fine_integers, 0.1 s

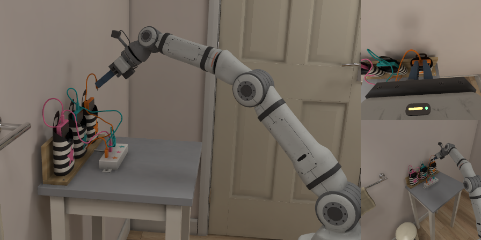R 848 -77 1063, 72 21 -66, 28 -96 0, 11. Base. Camera 48 1290 1409, 34 -90 -28, -93 -36 3
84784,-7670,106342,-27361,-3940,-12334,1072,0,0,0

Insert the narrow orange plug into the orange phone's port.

87142,-7028,105424,-26733,-3706,-13470,0,16,0,0
